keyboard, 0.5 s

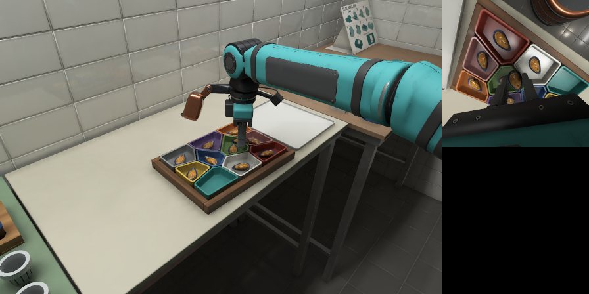R 58 458 705, 0 100 1, -4 1 -100, 28. Camera 539, 0 57 82, 100 0 0

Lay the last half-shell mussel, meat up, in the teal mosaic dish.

> a53 f10 s94 q26 x2
